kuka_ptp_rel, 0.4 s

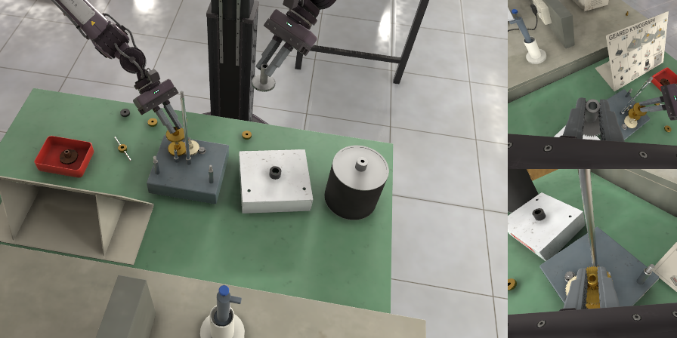R joints 63 56 -104 114 -9 -17 -112, 464 -43 927, 45 62 -64, 81 -59 0, 13. L joints 94 87 -75 135 -54 0 -73, 480 200 1209, 62 -45 -64, -59 -81 0, 17. Torso joints 817. Base. Camera 1376 309 2025, -59 -8 -80, -18 98 4

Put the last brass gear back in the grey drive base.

R: PTP_REL {A1 -0.10, A2 -4.57, A3 1.07, A4 -7.89, A5 -1.16, A6 4.16, A7 0.23}
R: GRIP(0.0)
L: PTP_REL {A1 0.07, A2 0.18, A3 0.06, A4 0.25, A5 -0.03, A6 0.03, A7 0.11}
L: GRIP(0.0)
